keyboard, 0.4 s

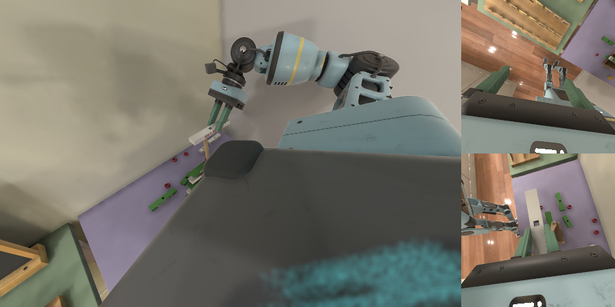R -48 276 405, -41 79 -46, -74 0 67, 25. L -418 12 -253, 0 100 0, 46 0 89, 110. Base. Head -63 45. Camera 621, 0 71 71, 100 0 0

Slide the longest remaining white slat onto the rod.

R> a7 w6 x13
